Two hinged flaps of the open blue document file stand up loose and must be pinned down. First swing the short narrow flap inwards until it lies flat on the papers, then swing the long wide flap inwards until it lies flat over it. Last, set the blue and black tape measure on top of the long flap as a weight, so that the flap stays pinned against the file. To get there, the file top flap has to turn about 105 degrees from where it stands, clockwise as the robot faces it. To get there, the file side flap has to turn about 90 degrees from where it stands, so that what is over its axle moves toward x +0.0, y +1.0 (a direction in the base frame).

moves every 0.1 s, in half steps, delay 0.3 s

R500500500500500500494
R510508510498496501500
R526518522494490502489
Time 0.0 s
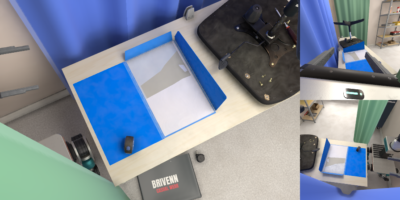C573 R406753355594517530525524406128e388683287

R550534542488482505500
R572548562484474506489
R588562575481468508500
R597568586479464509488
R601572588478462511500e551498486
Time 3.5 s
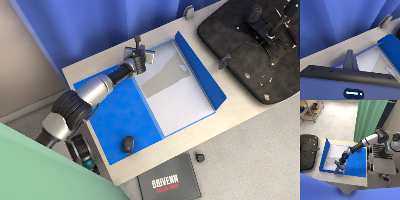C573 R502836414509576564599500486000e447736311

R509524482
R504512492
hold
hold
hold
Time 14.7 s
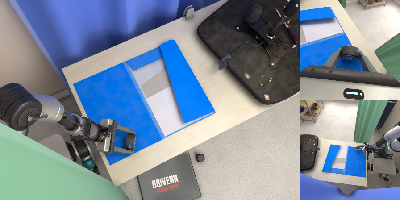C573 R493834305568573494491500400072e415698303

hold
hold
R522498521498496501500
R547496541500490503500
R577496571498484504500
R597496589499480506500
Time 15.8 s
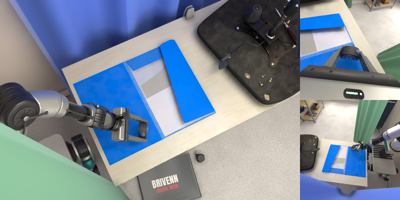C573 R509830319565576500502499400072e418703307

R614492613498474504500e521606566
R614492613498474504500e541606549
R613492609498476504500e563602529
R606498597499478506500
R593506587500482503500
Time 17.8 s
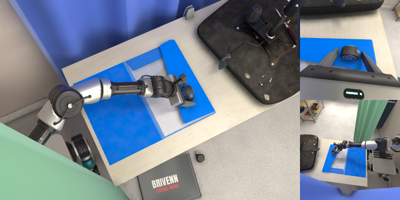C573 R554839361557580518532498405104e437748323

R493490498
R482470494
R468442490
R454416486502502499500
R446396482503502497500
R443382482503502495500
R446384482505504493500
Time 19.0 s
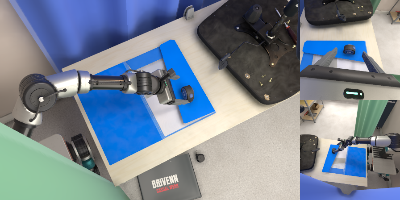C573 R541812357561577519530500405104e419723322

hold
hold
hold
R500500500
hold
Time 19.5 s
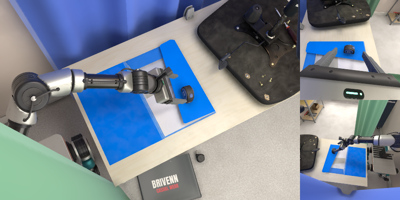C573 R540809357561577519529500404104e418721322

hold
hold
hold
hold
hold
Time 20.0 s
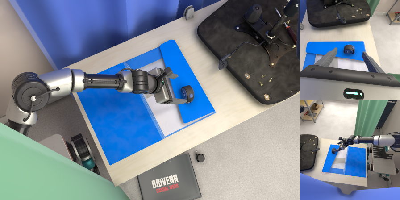C573 R540809357561577519529500404104e418721322

hold
hold
hold
hold
hold
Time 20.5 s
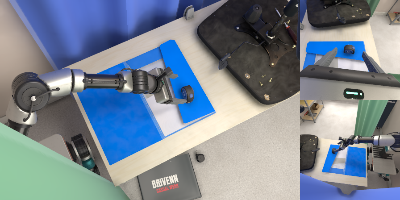C573 R540809357561577519529500404104e418721322

done
